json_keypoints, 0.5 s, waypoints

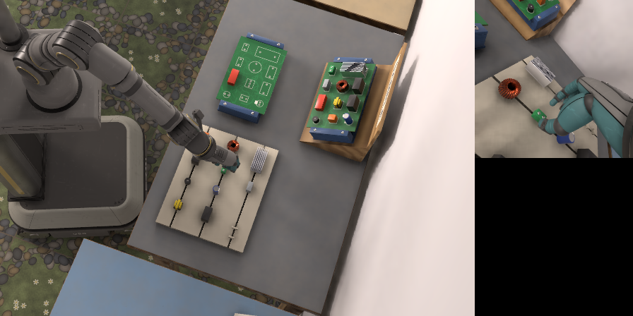R 510 -238 39, 1 0 -100, 92 -38 1, 17, tips 12 18 104, 13 60 105, 6 36 62. Base. Camera 437 -818 1687, 6 34 -94, 100 -6 4
{"arm": {"points": [509.1, -238.3, 159.1, 492.7, -230.9, 39.0, 527.3, -245.1, 39.2], "thumb": [12.4, 18.4, 104.3], "index": [12.6, 60.2, 105.4], "middle": [5.6, 36.5, 61.8]}, "base": [0.0, 0.0, 0.000]}

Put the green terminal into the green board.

{"arm": {"points": [509.5, -239.0, 148.0, 492.6, -231.9, 28.1, 525.9, -245.6, 28.0], "thumb": [12.4, 19.4, 104.3], "index": [12.6, 58.2, 105.4], "middle": [5.6, 36.7, 61.5]}, "base": [0.1, 0.1, 0.000]}
